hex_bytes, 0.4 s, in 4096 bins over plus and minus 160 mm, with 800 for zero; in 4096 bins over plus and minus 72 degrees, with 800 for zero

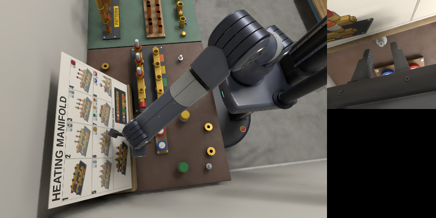R -77 725 91, -8 100 0, -11 0 99, 34. Base. Camera 801, 3 95 31, 100 -3 0

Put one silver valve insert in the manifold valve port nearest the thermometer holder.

7F98008C0800800800AFB800800800
